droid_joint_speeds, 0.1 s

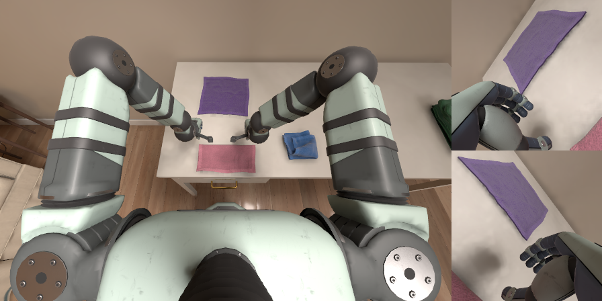R joints 106 4 30 107 34 37 7, 494 -100 892, 3 1 -100, 100 -2 3, 40, tips 13 13 104, 18 66 105, 3 66 105, -10 66 102. L joints 111 1 19 109 20 35 2, 497 122 892, 2 1 -100, -100 6 -2, 40, tips 13 -13 104, 17 -66 105, 3 -66 105, -11 -66 102. Torso joints 837. Base. Head 0 66. Camera 115 0 1547, 41 0 -91, 0 -100 0

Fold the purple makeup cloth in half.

[-0.15, -0.10, -0.05, -0.80, -0.22, -0.47, -0.32, 0.50, 0.000, 0.000, 0.000, 0.000, 0.000, 0.000, 0.000, 0.000, 0.000, 0.000, 0.000, 0.000, -0.19, 0.01, -0.10, -0.81, -0.28, -0.52, -0.32, 0.50, 0.000, 0.000, 0.000, 0.000, 0.000, 0.000, 0.000, 0.000, 0.000, 0.000, 0.000, 0.000, 0.000, 0.000, 0.000, 0.00, 0.00, 0.00]
